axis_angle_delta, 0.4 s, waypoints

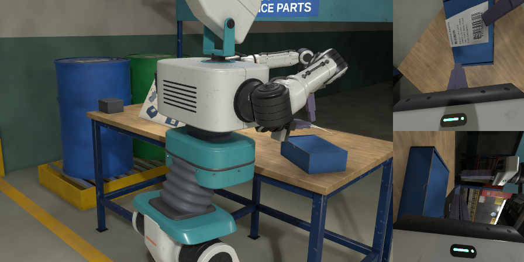R 549 45 164, 98 4 -19, 19 -8 98, 0. L 668 116 162, 20 -8 -98, -90 37 -21, 0. Base. Camera -669 -921 542, 56 78 -26, 81 -58 1

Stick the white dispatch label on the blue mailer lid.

right position: -1.0 -0.3 -5.1; rotation: 0.47 -0.40 0.79 0.1; gripper: 0.0
left position: -1.7 -5.4 -2.7; rotation: 0.31 0.94 0.16 2.9
